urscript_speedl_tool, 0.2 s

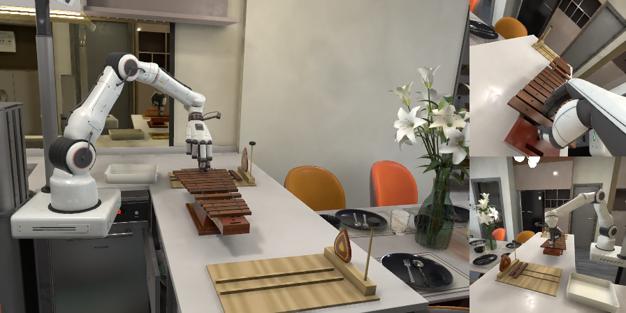R -118 446 1618, -2 100 -2, 28 -1 -96, 31, tips 21 40 176, 33 92 177, 9 93 177, -14 60 81, -31 58 74. Base. Camera 589, 1 24 97, 100 -5 0

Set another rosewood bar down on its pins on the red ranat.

speedl(in_tool([0.000, 0.000, 0.000, 0.00, 0.00, 0.00]), a=5)
rq_move(187)
set_thumb([0.000, 0.000, 0.000])
set_index([0.004, 0.011, 0.001])
set_middle([0.000, 0.000, 0.000])
set_ring([0.000, -0.001, 0.014])
set_little([0.000, -0.005, 0.023])
set_base([0.000, 0.000, 0.00])
